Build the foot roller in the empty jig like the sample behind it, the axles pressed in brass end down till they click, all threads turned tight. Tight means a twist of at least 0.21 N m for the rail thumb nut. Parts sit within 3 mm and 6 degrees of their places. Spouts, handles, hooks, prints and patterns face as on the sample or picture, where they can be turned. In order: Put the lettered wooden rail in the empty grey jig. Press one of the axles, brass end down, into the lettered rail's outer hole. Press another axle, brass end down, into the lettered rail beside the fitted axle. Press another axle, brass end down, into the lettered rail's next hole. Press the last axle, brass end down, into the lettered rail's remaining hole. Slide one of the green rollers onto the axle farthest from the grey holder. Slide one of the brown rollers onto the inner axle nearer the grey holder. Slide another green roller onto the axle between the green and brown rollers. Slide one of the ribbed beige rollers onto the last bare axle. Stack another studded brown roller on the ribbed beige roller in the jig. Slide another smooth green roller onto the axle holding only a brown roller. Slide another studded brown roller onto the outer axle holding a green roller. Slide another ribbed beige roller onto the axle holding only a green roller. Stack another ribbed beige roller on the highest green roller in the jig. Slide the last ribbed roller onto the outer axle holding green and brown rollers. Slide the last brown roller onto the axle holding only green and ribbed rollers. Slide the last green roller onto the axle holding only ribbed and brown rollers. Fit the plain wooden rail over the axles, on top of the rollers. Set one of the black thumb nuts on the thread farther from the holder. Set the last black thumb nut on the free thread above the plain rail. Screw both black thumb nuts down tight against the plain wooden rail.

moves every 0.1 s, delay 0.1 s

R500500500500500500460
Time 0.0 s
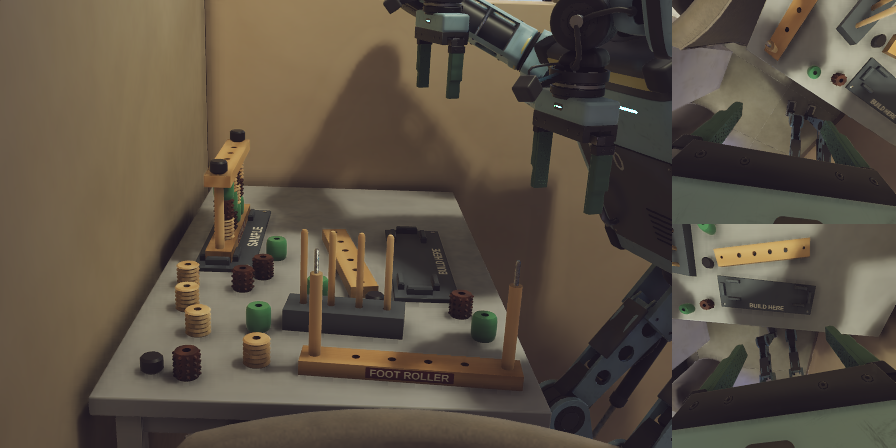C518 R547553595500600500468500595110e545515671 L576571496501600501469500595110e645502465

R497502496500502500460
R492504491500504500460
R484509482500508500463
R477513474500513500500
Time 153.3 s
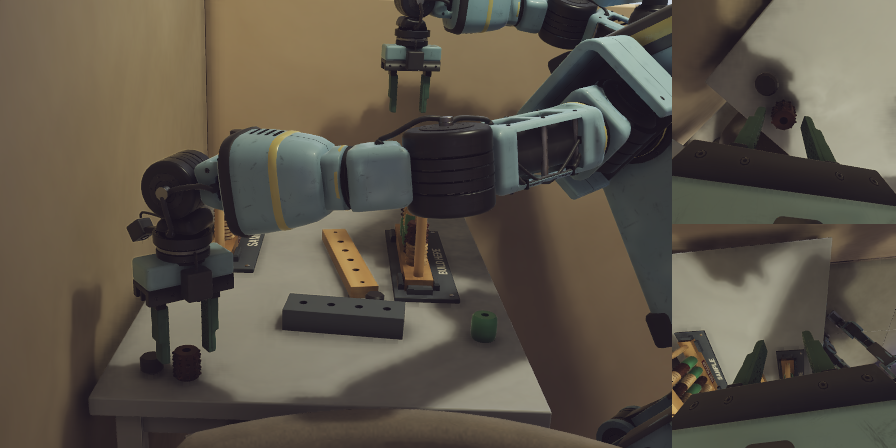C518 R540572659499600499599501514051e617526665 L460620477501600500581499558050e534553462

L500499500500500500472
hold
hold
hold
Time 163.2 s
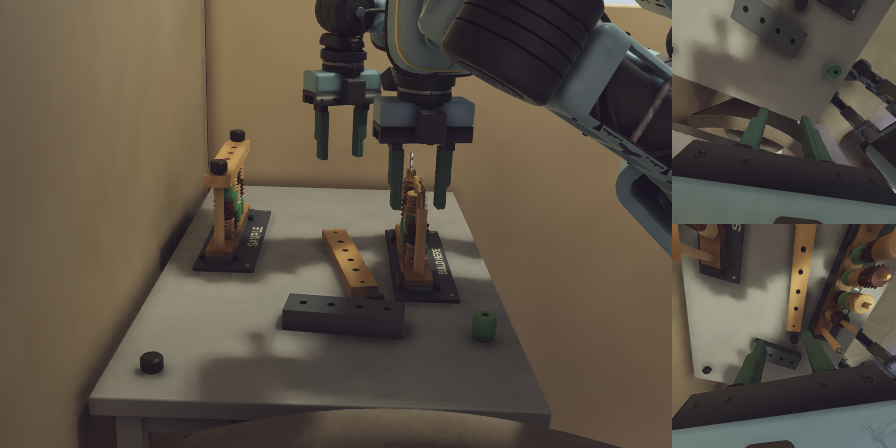C518 R506572556499600498588501547051e576526588 L529572487501600500599499516044e538512411

R513510489500506500500 L491501486
R520515481500509500500 L484501477
R527520475500512500500 L478501468
R531523471500514500500 L475502463
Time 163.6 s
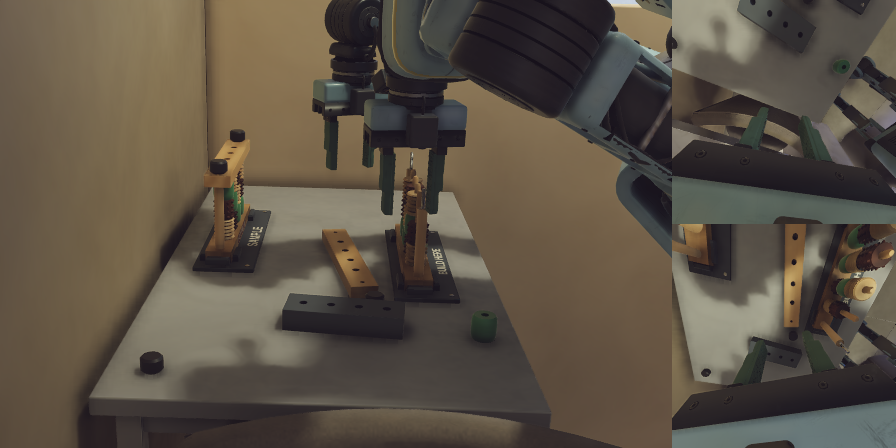C518 R511576551499600499592501539051e577526591 L525573481501600500599499516044e540514405

R533525470500515499500 L474502461
R534526469500516499500e501499501 L476502464e509518477
R534525470499516500500e500498499 L479502469
R533524470499515500500e498500496 L485501477
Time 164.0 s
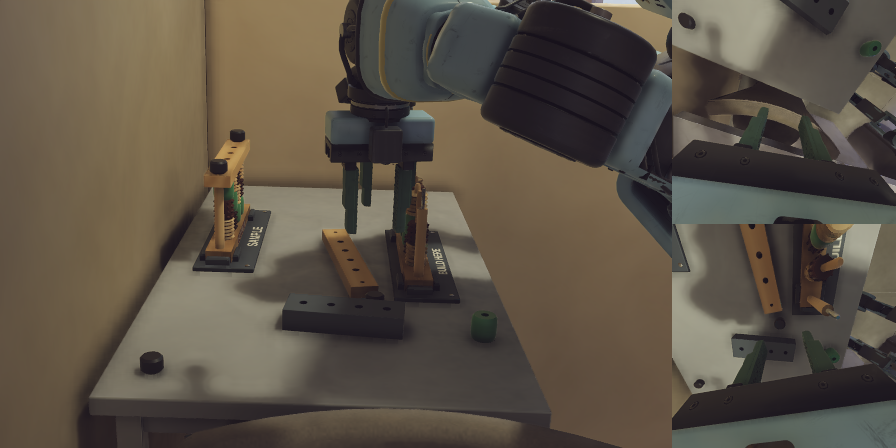C518 R525587538500600500598500518051e579526594 L514574464501600501599499516044e544522394

R533525470500513499500e496502492 L491500486
R533525470500508499500e494503488 L495501494
R534525470e494503487
R533524470e493504485 L500500500
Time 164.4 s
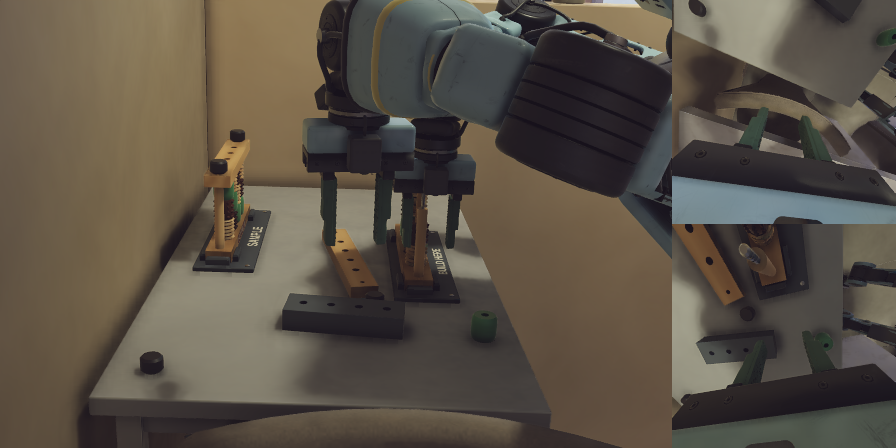C518 R540599525500600500600500499051e577526590 L509574457501600500599499516044e546525390

R532524471e492506482
R526520476e493505483
R520515482e495504487
R513509487499500500500
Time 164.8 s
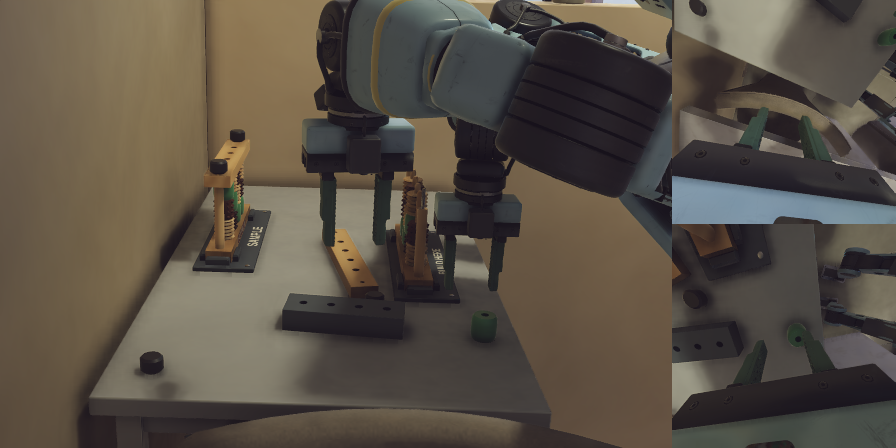C518 R553609513500600500600500499051e574529583 L509574457501600500599499516044e546525390

R509506493
R504503497
hold
hold
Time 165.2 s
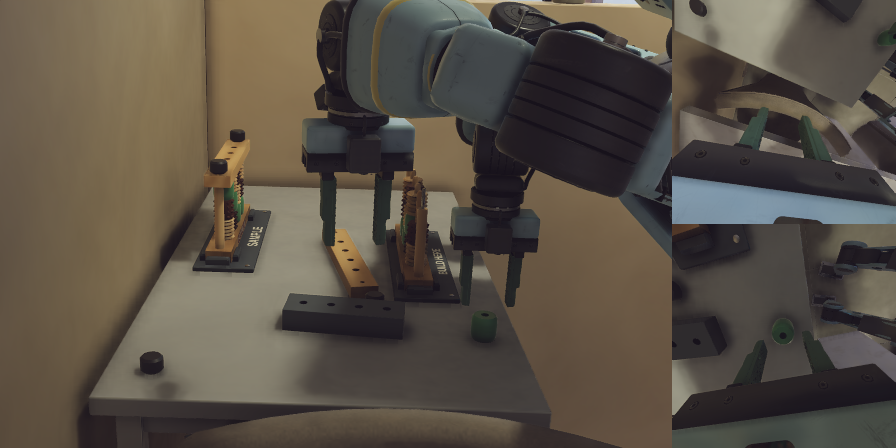C518 R557612509500600499600500499051e573530580 L509574457501600500599499516044e546525390

hold
hold
R499506500
R498513501
R498514501
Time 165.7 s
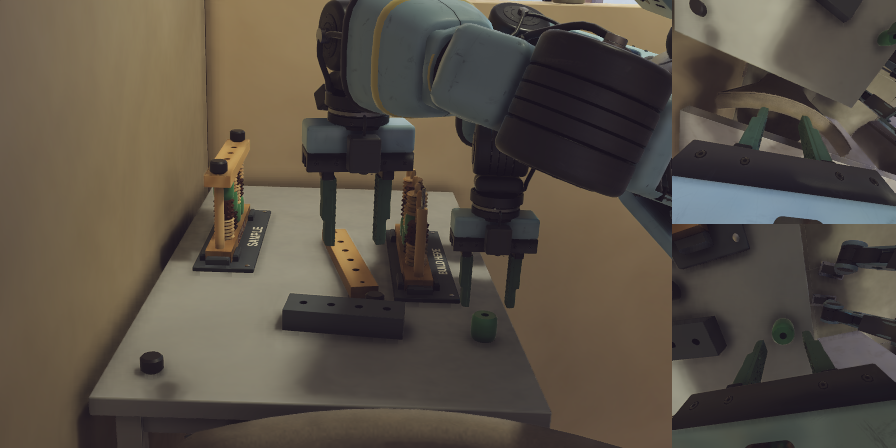C518 R557613509500600499600500499051e572530580 L509574457501600500599499516044e546525390

R499511500
R501507500
hold
R500500500
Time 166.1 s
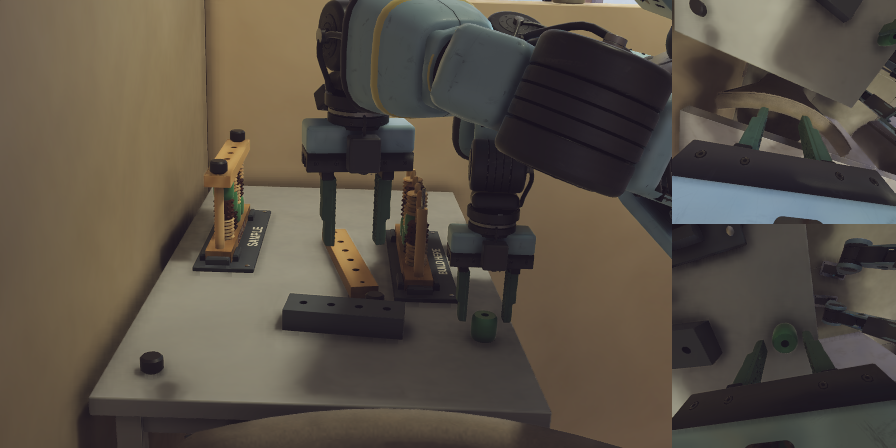C518 R557618509500600499600500499051e572533579 L509574457501600500599499516044e546525390

R499500500500500500472
R500500500
hold
hold
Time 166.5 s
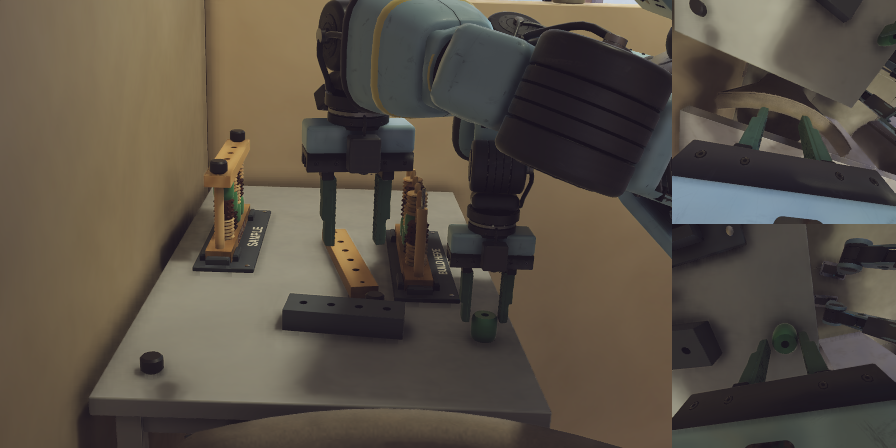C518 R557618509500600499600500499035e572533579 L509574457501600500599499516044e546525390

hold
hold
R500491500
R499482502
R498472508
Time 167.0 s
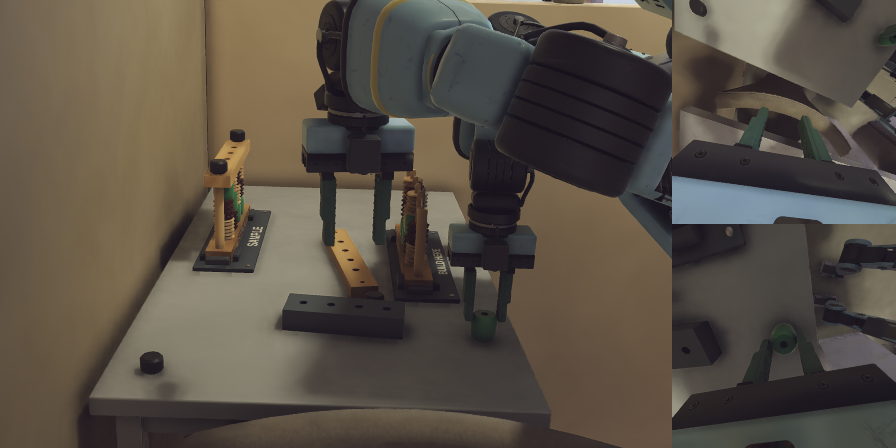C518 R557617509500600499600500499035e572533579 L509574457501600500599499516044e546525390

R497463516
R496460525e515477524
R496462531
R496465534
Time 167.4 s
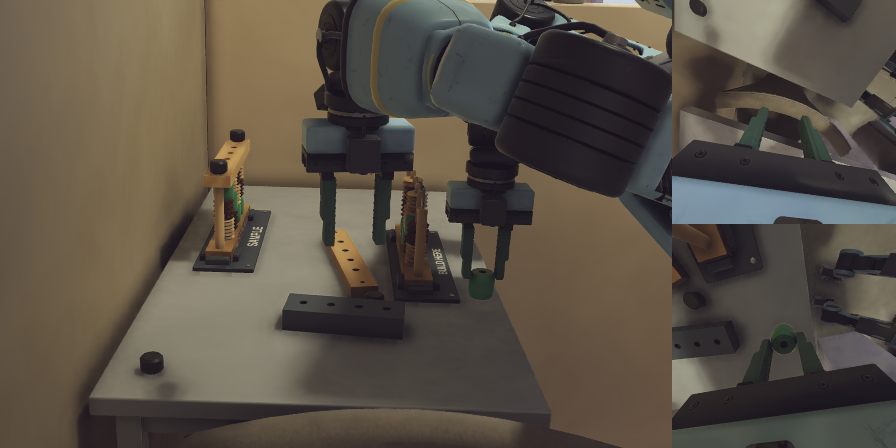C518 R556602516500600499600500499035e577524587 L509574457501600500599499516044e546524390

R496467537501500500500
R494470540
R492474541
R488478542
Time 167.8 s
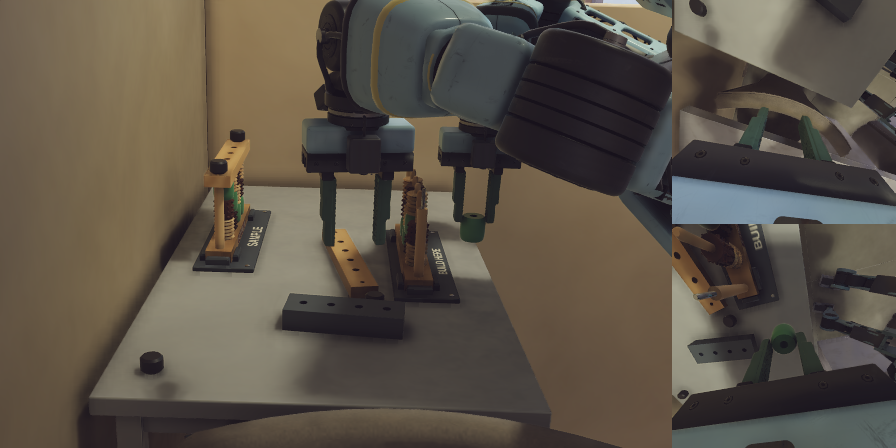C518 R554587532500600499600500499035e586518601 L509574457501600500599499516044e546524390

R483480543e520497523
R479485542e516499518
R477490539
R478495531
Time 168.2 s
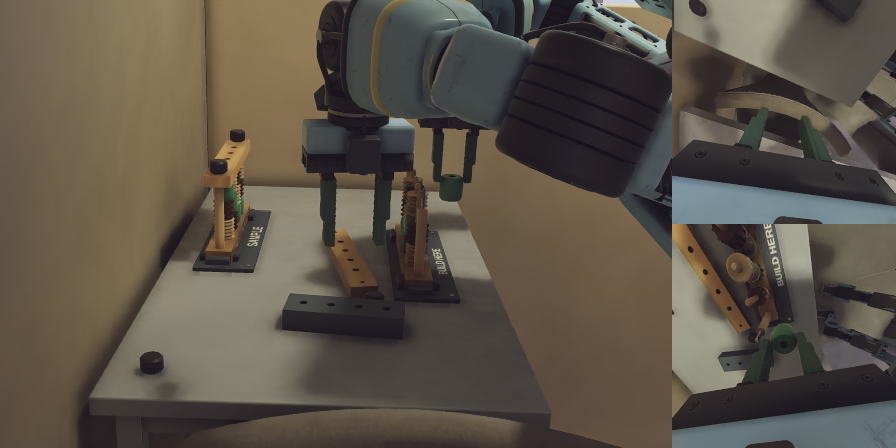C518 R547578551500600499600500499035e594518612 L509574457501600500599499516044e546525390

R481498523
R486499514
R491499508
R496500504
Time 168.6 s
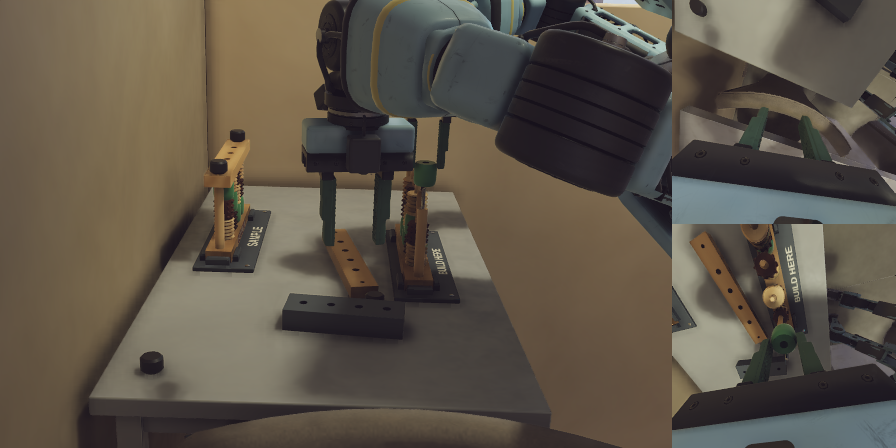C518 R539577561500600499600500499035e595520614 L509574457501600500599499516044e546525390

R499500501
hold
hold
hold
R501505500
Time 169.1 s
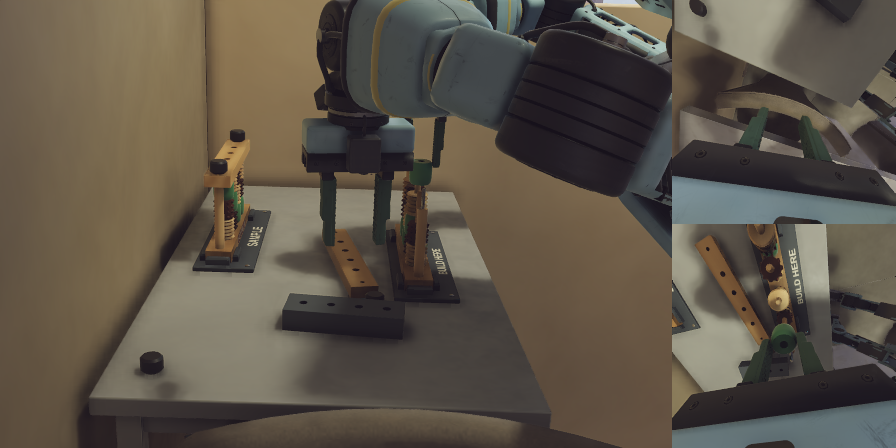C518 R538576562500600499600500499035e595520614 L509574457501600500599499516044e546525390

R501510500
R500513500
R500515500
R500521500
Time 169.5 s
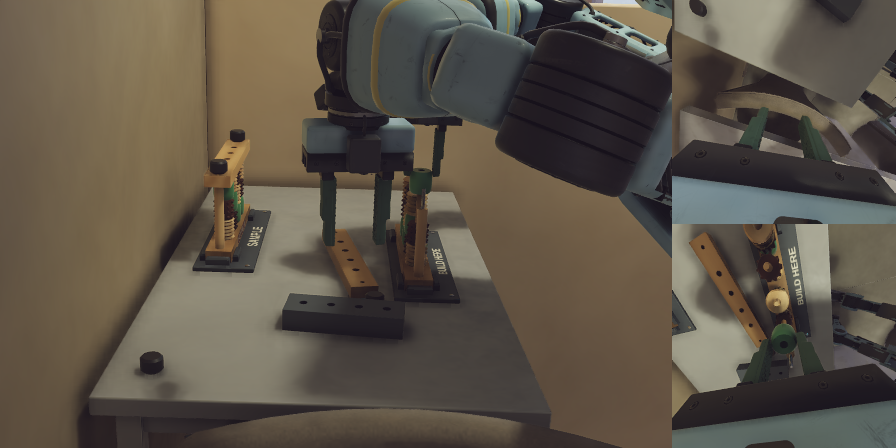C518 R538581562500600499600500499035e595522615 L509574457501600500599499516044e546525390

R500527500e497508501
R500525500
R500517500
R500509500
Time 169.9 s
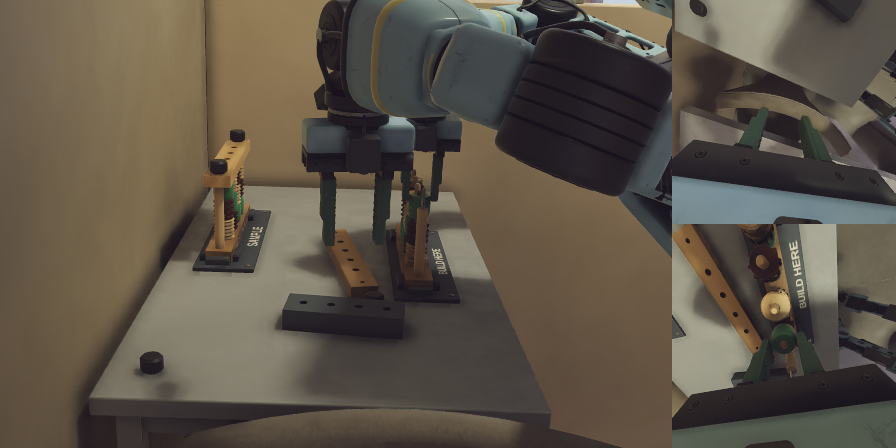C518 R538591562500600500600500499035e594526615 L509574457501600500599499516044e546524390

hold
hold
hold
R500500500500500500513
hold
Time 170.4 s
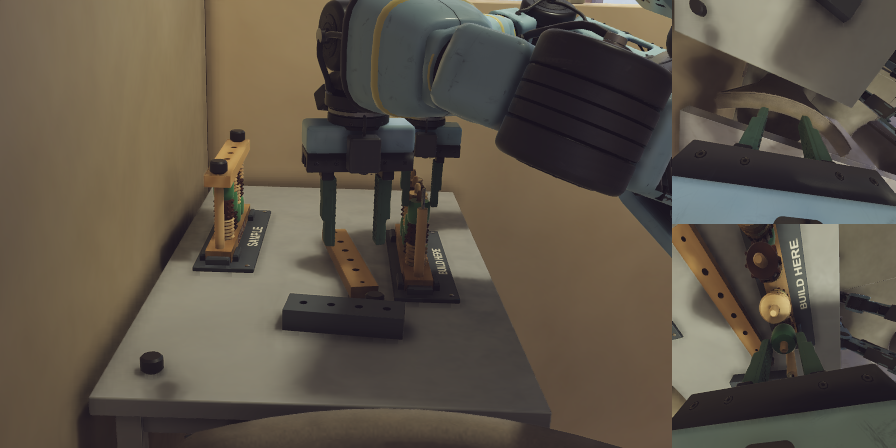C518 R538593562500600499600500499035e593527616 L509574457501600500599499516044e546524390

hold
hold
R500495500
R500486500
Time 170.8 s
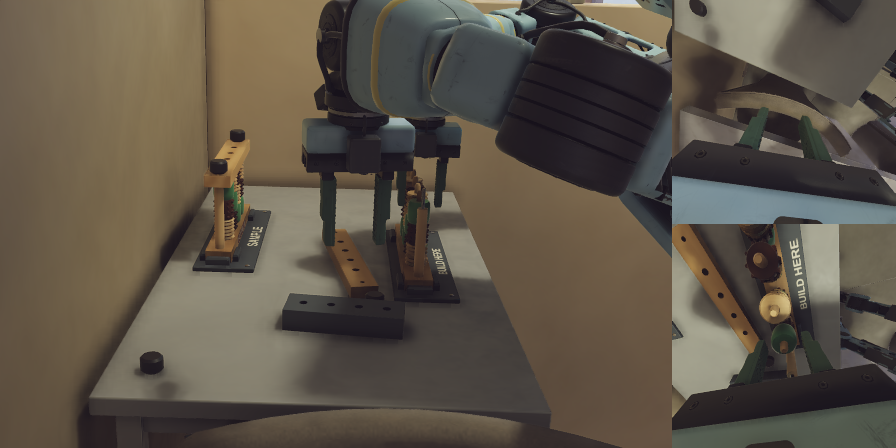C518 R538593562500600499600500499048e593527616 L509574457501600500599499516044e546524390

R499476500
R497470501500499500500
R491473504500498500500
R483482509500497500500
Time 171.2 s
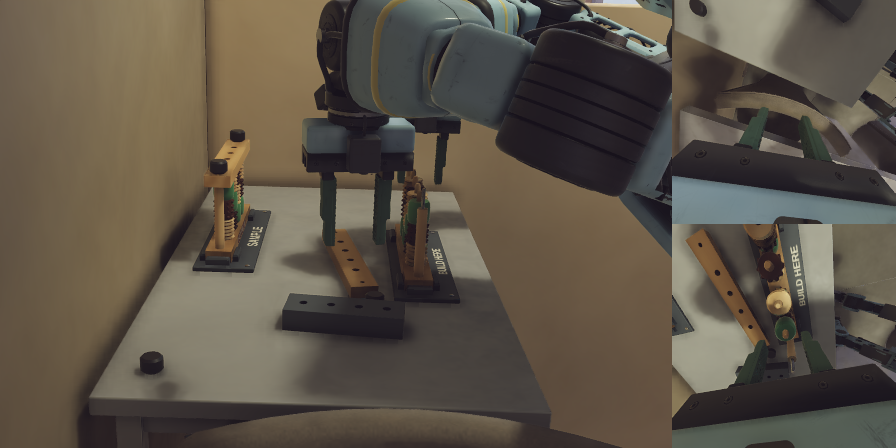C518 R537582563500600499600500500048e594523615 L509574457501600500599499516044e546524390

R474496513500496500513
R466511516500496500500
R465525517500495500500e484516489
R468536516501495500500
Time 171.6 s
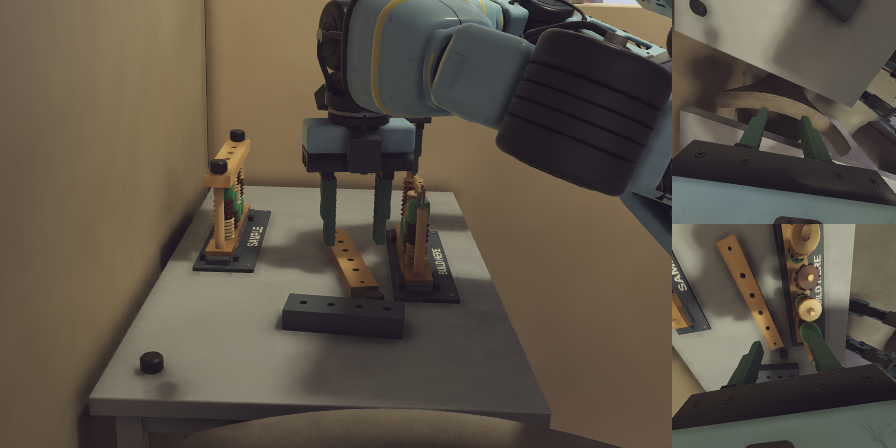C518 R525582569500600499600500506061e591525612 L509574457501600500599499516044e546524390

R472543514501495501500
R477548511500495501500
R483545509500495501500
R488539506500495500500
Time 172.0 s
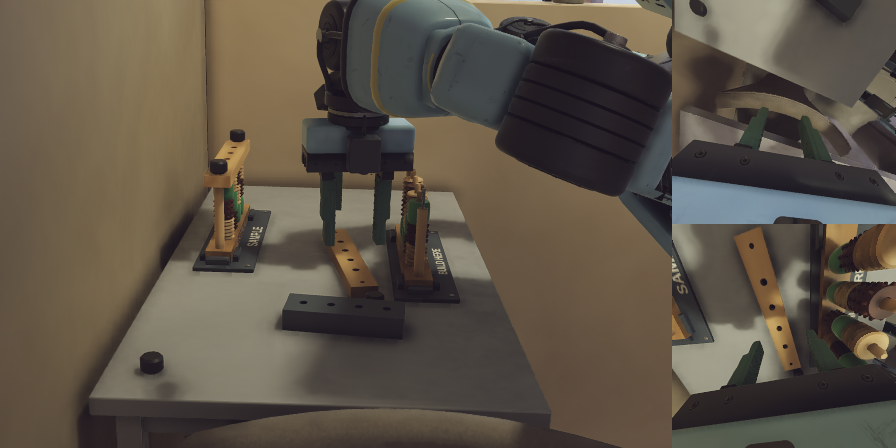C518 R513601574500600499599500514061e584536607 L509574457501600500599499516044e546524390

R492528504
R495518502501498501500
R498509501
R500503500500500500500
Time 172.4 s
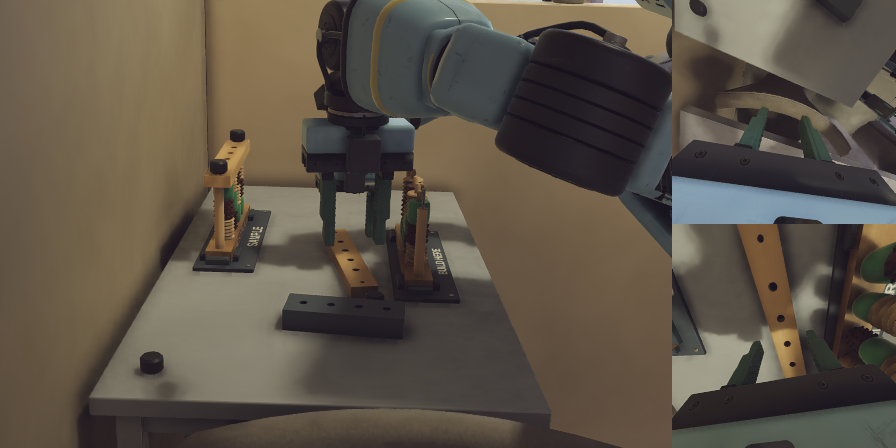C518 R510612576500600499598501518061e581544605 L509574457501600500599499516044e546524390

hold
hold
R500500500
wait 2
R500507500
R500514500
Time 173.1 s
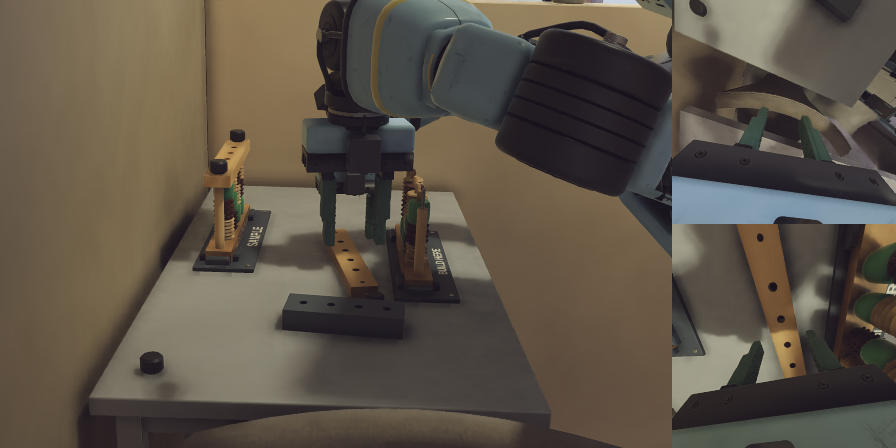C518 R510612576500600499598500518061e581544605 L509574457501600500599499516044e546524390

R500520500
R500522500
R500520499
R499514500
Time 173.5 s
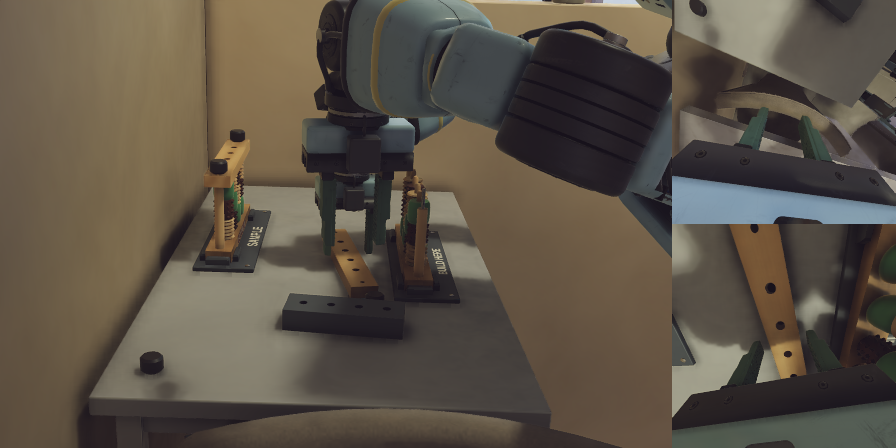C518 R510620576500600499598500518061e580549604 L509574457501600500599499516044e546524390

R500507500
hold
hold
R500500500500500500471
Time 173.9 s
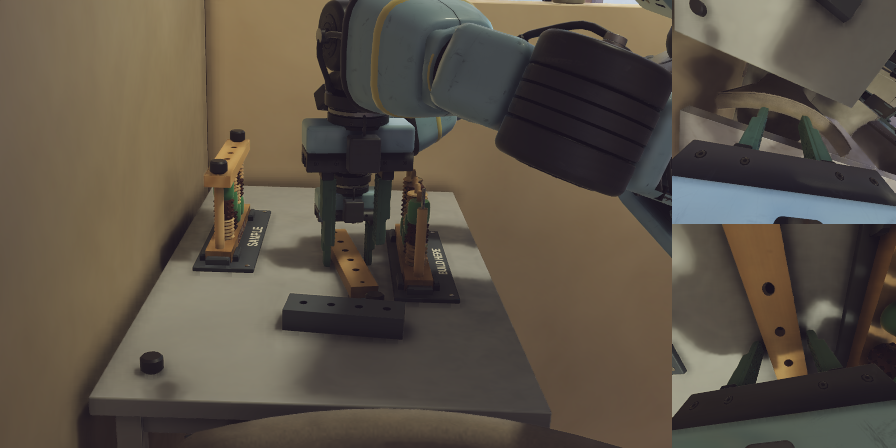C518 R510624576500600499598500518061e580551604 L509574457501600500599499516044e546524390

hold
hold
hold
hold
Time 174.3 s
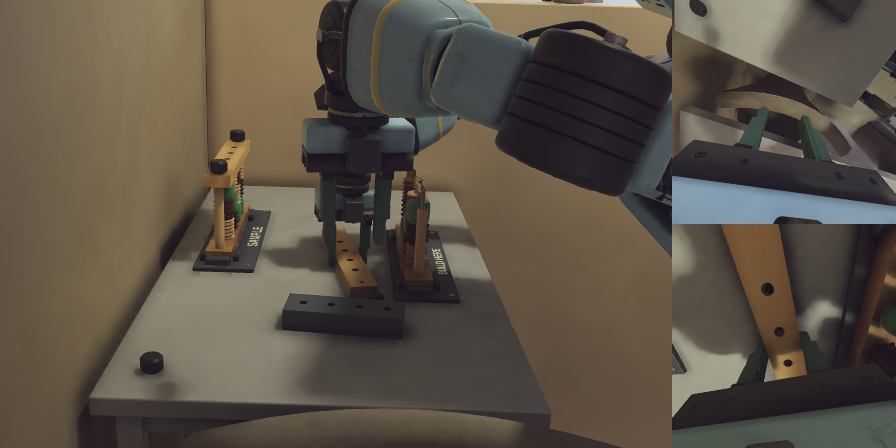C518 R510624576500600499598500518044e580551604 L509574457501600500599499516044e546524390

hold
R500492500
R500483500
R500470500e503479502
R501460500500502500500e503475502
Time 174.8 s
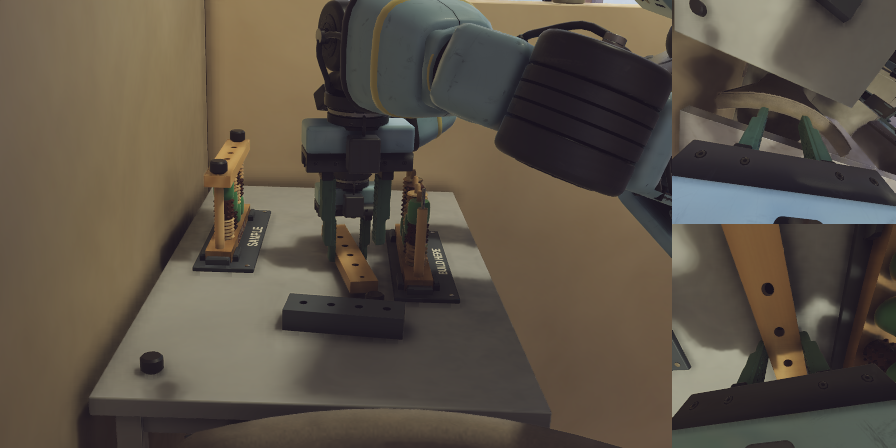C518 R510621576500600499598500518044e580549604 L509574457501600500599499516044e546524390

R502453501500503500500
R506452501500504500500
R510452502500505500500
R516454502500505500500
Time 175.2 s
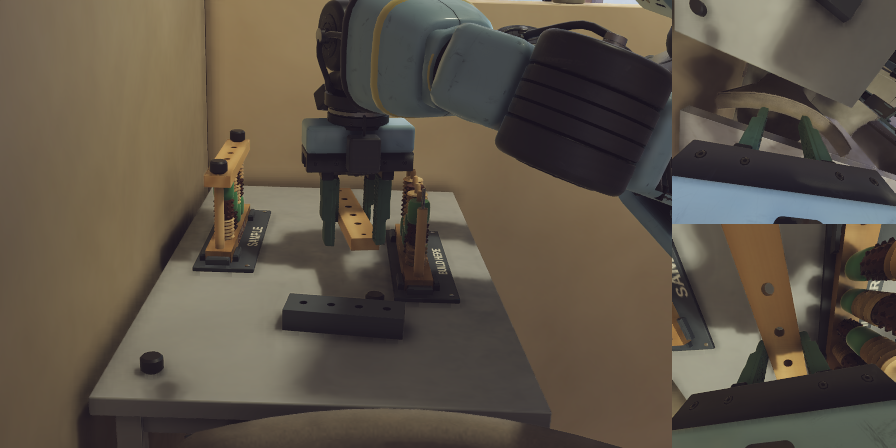C518 R511601576499600499599501514044e582538606 L509574457501600500599499516044e546524390

R523457503500505500500
R529462504500505499500
R534470505499505499500e526479520
R537478505500505500500
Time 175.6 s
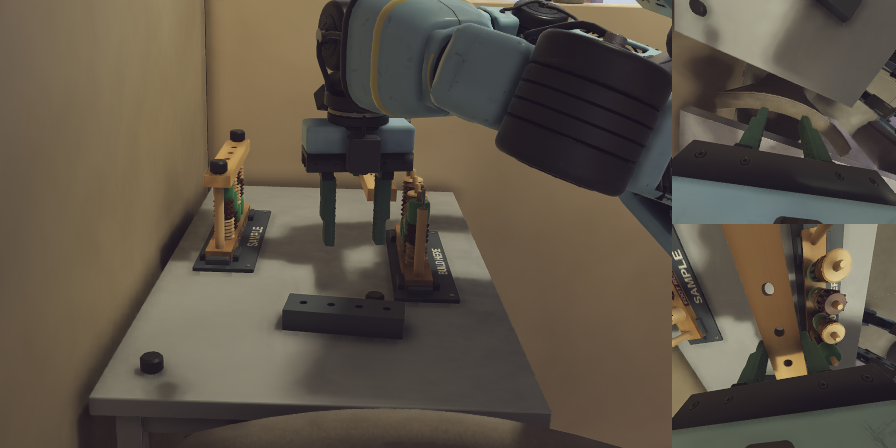C518 R521583577499600500600501506044e590528613 L509574457501600500599499516044e546524390

R534489505500504500500
R527498504
R517503502500502499500
R509504501
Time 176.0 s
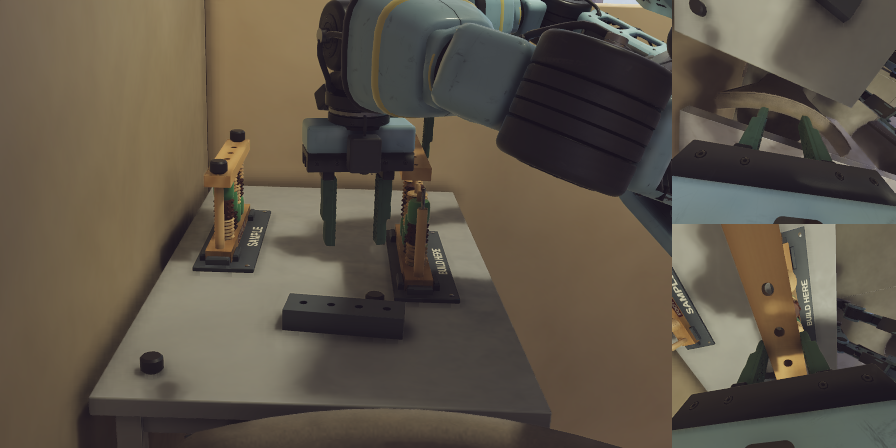C518 R535577579499600500600501501044e601523621 L509574457501600500599499516044e546525390

R504503500
hold
hold
hold
hold
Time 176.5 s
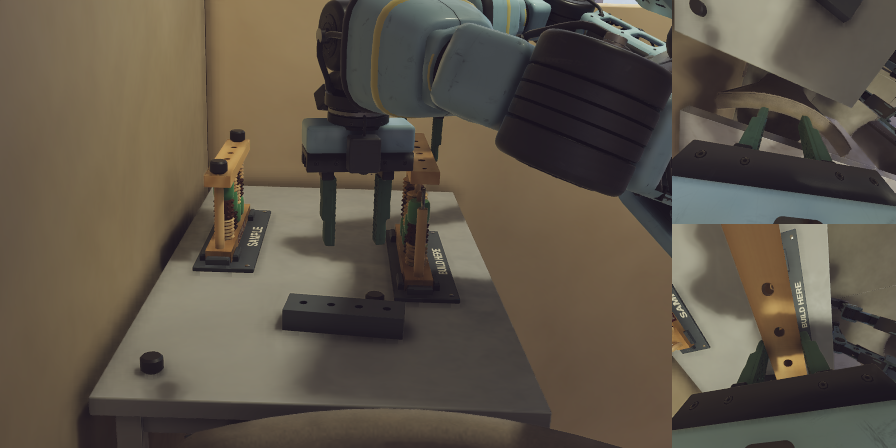C518 R538578580500600500600500499044e603523622 L509574457501600500599499516044e546525390

R500501500
R500503500
R501505500
R501505500
R500505500
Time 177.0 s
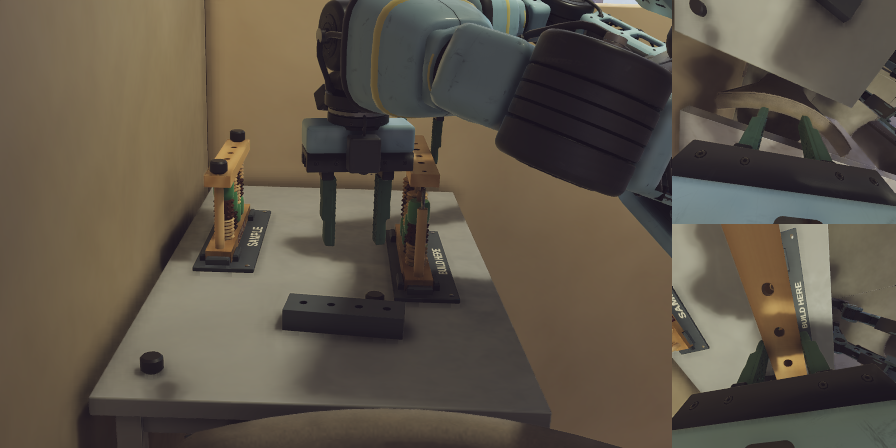C518 R538580580500600500600500499044e602524623 L509574457501600500599499516044e546525390

R500505500
R500505500
R500505500
R500505500
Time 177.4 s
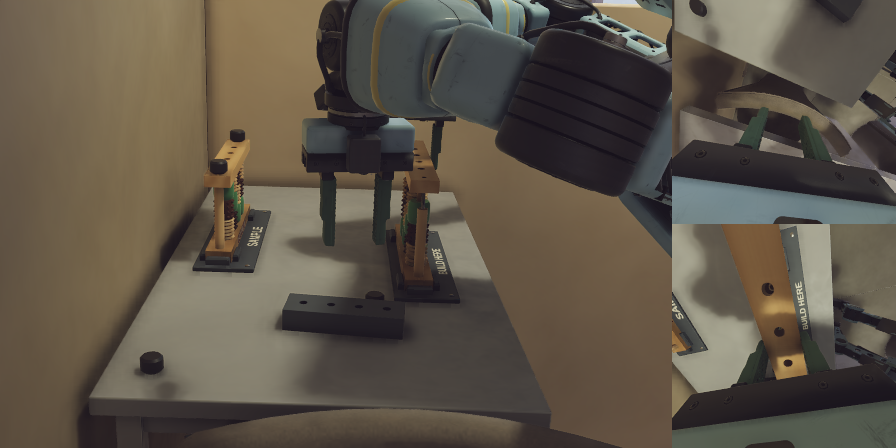C518 R538582580499600500600501499044e602525623 L509574457501600500599499516044e546525390

R500505500
R500505500
R500505500
R500504500
